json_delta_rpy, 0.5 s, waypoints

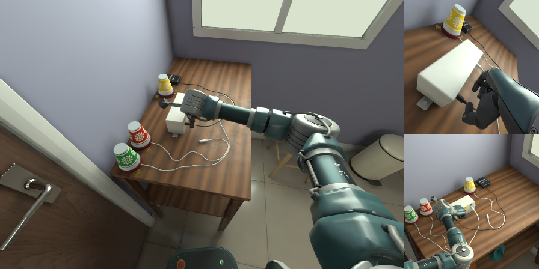R 619 10 54, 1 4 -100, 99 -12 0, 14, tips 17 26 107, 17 67 108, 6 43 74, -10 40 65, -22 39 59. Camera 129 -6 584, 62 -3 -79, -5 -100 0

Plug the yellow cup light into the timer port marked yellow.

{"arm": {"position": {"x": 146.7, "y": -115.9, "z": -6.5}, "rotation": {"roll": -2.1, "pitch": 0.2, "yaw": -31.8}, "grip": 0.13, "thumb": {"thumb_x": 0.3, "thumb_y": 1.6, "thumb_z": -0.7}, "index": {"index_x": -0.2, "index_y": -0.2, "index_z": -0.1}, "middle": {"middle_x": 0.0, "middle_y": 0.1, "middle_z": 0.4}, "ring": {"ring_x": 0.0, "ring_y": 0.0, "ring_z": 0.7}, "little": {"little_x": 0.6, "little_y": 0.8, "little_z": -0.6}}}
